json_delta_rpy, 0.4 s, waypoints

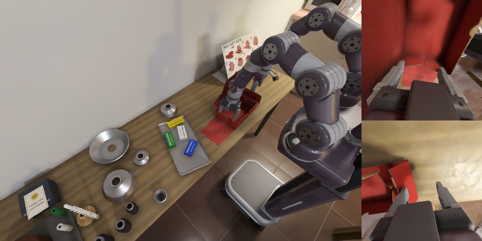R 440 -218 97, 1 0 -100, 7 -100 0, 73. L 422 105 84, 0 1 -100, -100 -9 0, 88. Base. Camera 128 723 844, 46 -40 -79, -66 -75 -1

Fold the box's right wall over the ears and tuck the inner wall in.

{"right": {"position": {"x": 0.9, "y": 37.4, "z": 19.5}, "rotation": {"roll": 0.4, "pitch": -14.2, "yaw": 0.0}, "grip": 0.79}, "left": {"position": {"x": -2.2, "y": 0.3, "z": -12.9}, "rotation": {"roll": -0.4, "pitch": 1.7, "yaw": -0.4}, "grip": 0.92}, "base": {"forward": 0.0, "left": -0.1, "turn_left": 0.0}}
